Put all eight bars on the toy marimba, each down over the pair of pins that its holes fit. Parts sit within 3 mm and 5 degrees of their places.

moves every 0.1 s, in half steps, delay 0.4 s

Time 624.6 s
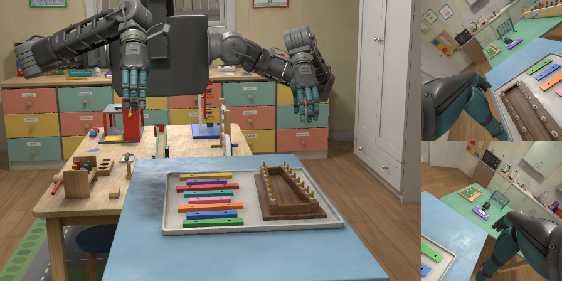C514 R457554574500600500506500400096t515488623i521606624m504606625r487607622e377534637 L561577628499600501494499600096t515512623i521394624m504394625r487393622e592571726

hold
R500496500 L500496500
R500488500e500488500 L500488500e500488500
R500474500e500474500 L500474500e500474500
R500462500e500462500 L500462500e500462500
R500452500e502456499 L500452500e502456499
R500448500e502454499 L500450500e503452498
R500454500e502458499 L502454499e502456499
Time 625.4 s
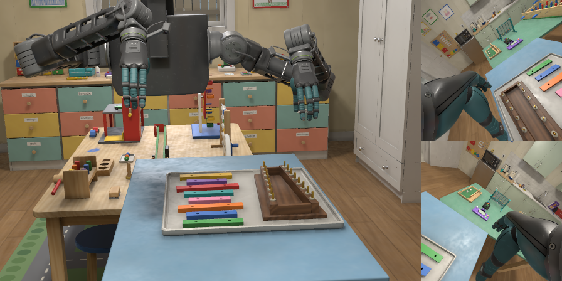C514 R457552574500600500506500400096t515488623i521606624m504606625r487607622e377534637 L561575628499600501494499600096t515512623i521394624m504394625r487393622e592570725

R500460500e500458500 L500458500e500458500
R500460500e500458500 L500460500e500458500
R500462500e500460500 L500462500e500462500
R500460500e500462500 L500460500e500462500
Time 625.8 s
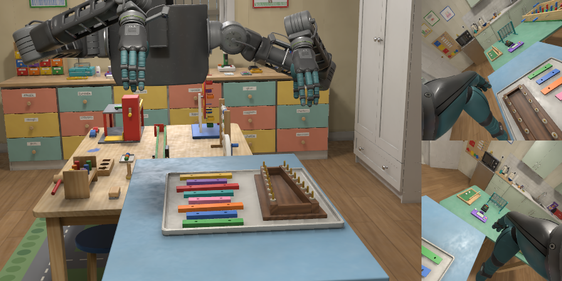C514 R457542574500600500506500400096t515488623i521606624m504606625r487607622e377524637 L561565628500600501494499600096t515512623i521394624m504394625r487393622e592560725

R500458500e500460500 L500458500e500460500
R500462500e500460500 L500462500e498460501
R500462500e500458500 L500460500e500460500
R500460500e500460500 L500460500e500460500
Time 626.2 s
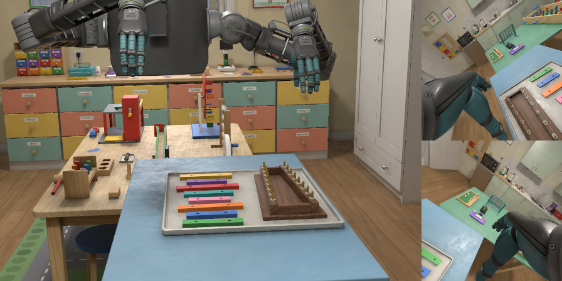C514 R457534574500600500506500400096t515488623i521606624m504606625r487607622e377516637 L561556628499600501494499600096t515512623i521394624m504394625r487393622e592552725

R500460500e500460500 L500460500e500460500
R500460500e500460500 L500462500e500460500
R500462500e500462500 L500462500e500462500
R500466500e500464500 L500466500e498464501
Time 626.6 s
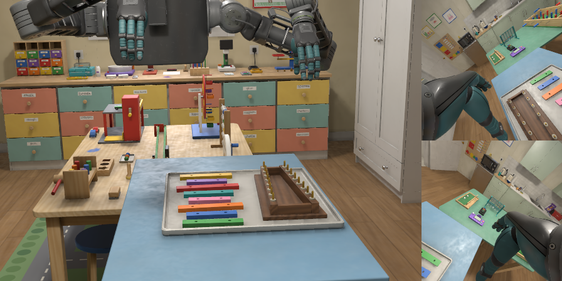C514 R457525574500600500506500400096t515488623i521606624m504606625r487607622e377507637 L561547628499600501494499600096t515512623i521394624m504394625r487393622e592543725

R500476500e497468500 L500476500e495470504
R500488500 L500488500
hold
L500500500
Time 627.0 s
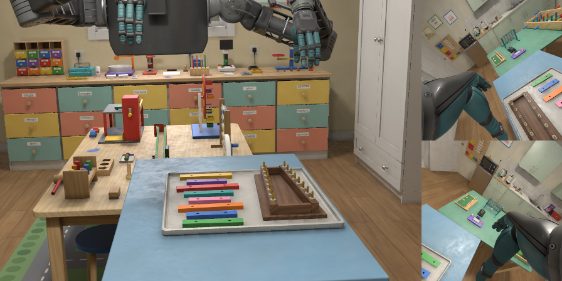C514 R457517574500600500506500400096t515488623i521606624m504606625r487607622e377499637 L561539628499600501494499600096t515512623i521394624m504394625r487393622e592534725

L500498500
hold
hold
Li499500500m500504500
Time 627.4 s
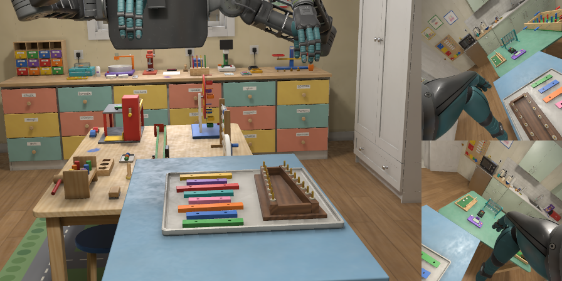C514 R457515574500600500506500400096t515488623i521606624m504606625r487607622e377495637 L561537628499600501494499600096t515512623i521394624m504394625r487393622e592531726

Li498500500m500524497r500516501
Li496500500m501550480r500543492
Li495500500m502554456r502562465
Lm502533457r503547448
Lm501512474
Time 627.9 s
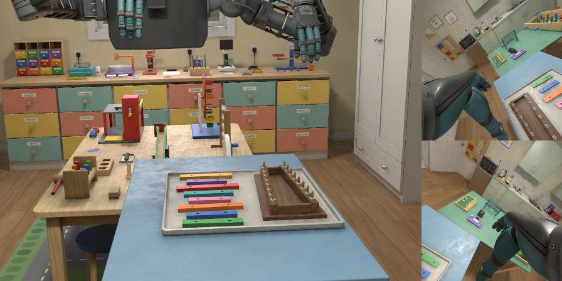C514 R457514574500600500506500400096t515488623i521606624m504606625r487607622e377495637 L561537628499600501494499600096t515512623i521394624m504397625r487394622e592531725

hold
Lm500501495r500501493
Lt500497501i500503501r500499496
L489514499t500488501i500512501r500499497
